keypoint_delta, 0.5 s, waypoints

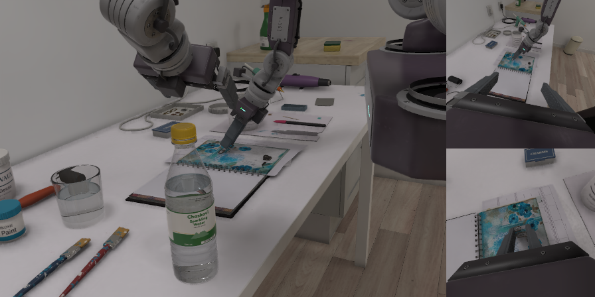R -6 385 1103, -50 83 24, 44 0 90, 27. L -50 166 725, 19 58 79, 94 14 -32, 110. Camera 425, -2 35 94, 100 5 0

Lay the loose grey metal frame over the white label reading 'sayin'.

R500509501501499505497499497 L501500500
